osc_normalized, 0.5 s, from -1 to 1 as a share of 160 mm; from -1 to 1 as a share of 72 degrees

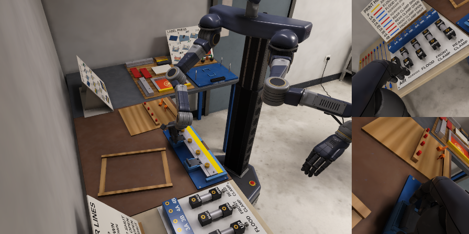R 482 -119 59, 0 0 -100, -41 -91 0, 35, tips 15 12 124, 15 81 125, 6 44 74, -10 40 66, -21 39 60. L 401 560 273, 0 0 -100, -92 38 0, 96, tips 15 12 123, 21 -106 124, 4 -106 125, -13 -107 122, -28 -104 102. Base. Camera 1257 632 1014, -58 -55 -60, -68 73 -1

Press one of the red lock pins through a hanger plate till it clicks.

[-0.002, -0.005, 0.048, 0.000, 0.000, 0.000, 0.27, 0.000, 0.000, 0.000, 0.000, 0.000, 0.000, 0.000, 0.000, 0.000, 0.000, 0.000, 0.000, 0.000, 0.000, 0.000, 0.000, 0.000, 0.000, 0.000, 0.000, 0.000, -1.00, 0.000, 0.000, 0.000, 0.000, 0.000, 0.000, 0.000, 0.000, 0.000, 0.000, 0.000, 0.000, 0.000, 0.000, 0.000, 0.000, 0.000, 0.000]
